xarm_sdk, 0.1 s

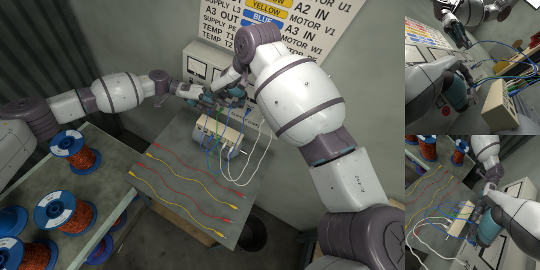R 794 -20 361, 14 -41 -90, 3 91 -41, 0, tips 24 44 133, 27 70 135, 9 55 83. L 851 70 229, 25 -74 -62, -4 63 -77, 0, tips 26 -45 134, 29 -69 136, 9 -56 79. Base. Camera 336 -116 879, 49 20 -85, 49 -87 8
right.set_servo_cartesian([794.0, -20.4, 361.0, -155.4, 8.0, -178.2])
right.set_gripper_position(0)
right.move_thumb(24.1, 43.9, 133.5)
right.move_index(27.2, 70.0, 135.0)
right.move_middle(8.5, 55.2, 83.0)
left.set_servo_cartesian([850.7, 69.6, 228.5, -128.7, 7.1, -167.2])
left.set_gripper_position(0)
left.move_thumb(26.1, -44.8, 133.6)
left.move_index(29.0, -69.4, 136.0)
left.move_middle(8.9, -55.8, 78.7)
base.move(0.0, 0.0, 0.0)

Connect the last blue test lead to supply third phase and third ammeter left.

right.set_servo_cartesian([794.9, -20.2, 360.3, -155.4, 7.9, -178.2])
right.move_thumb(24.3, 45.7, 132.9)
right.move_index(27.3, 66.6, 132.8)
right.move_middle(8.5, 55.2, 83.2)
left.set_servo_cartesian([855.1, 71.9, 229.9, -128.7, 7.3, -166.9])
left.move_thumb(26.6, -60.8, 125.4)
left.move_index(30.4, -54.0, 126.8)
left.move_middle(8.9, -55.8, 78.6)
